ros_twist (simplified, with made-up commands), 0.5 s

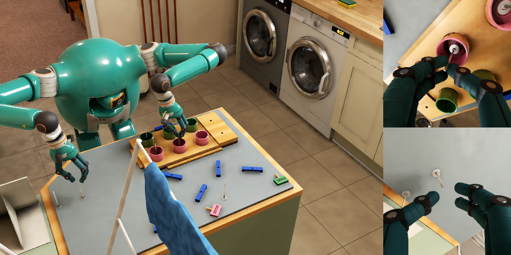R 548 -235 118, 17 17 -97, 48 85 24, 21, tips 0 -19 145, 12 18 147, -12 18 146. L 486 177 111, 12 21 -97, -69 -69 -23, 0, tips 0 7 145, 12 -6 147, -12 -6 146. Base. Camera 1627 -313 1120, -71 34 -62, 45 89 -2

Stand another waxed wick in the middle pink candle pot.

right_twist: {linear: {x: 0.000, y: 0.000, z: 0.000}, angular: {x: 0.00, y: 0.00, z: 0.00}}
right_gripper: {position: 0.020}
right_thumb: {thumb_x: 0.000, thumb_y: 0.000, thumb_z: 0.000}
right_index: {index_x: 0.000, index_y: 0.000, index_z: 0.000}
right_middle: {middle_x: 0.000, middle_y: 0.000, middle_z: 0.000}
left_twist: {linear: {x: 0.004, y: 0.000, z: -0.014}, angular: {x: -0.01, y: 0.04, z: 0.00}}
left_gripper: {position: 0.000}
left_thumb: {thumb_x: 0.000, thumb_y: 0.000, thumb_z: 0.000}
left_index: {index_x: 0.000, index_y: 0.000, index_z: 0.000}
left_middle: {middle_x: 0.000, middle_y: 0.000, middle_z: 0.000}
cmd_vel: {linear: {x: 0.000, y: 0.000}, angular: {z: 0.000}}
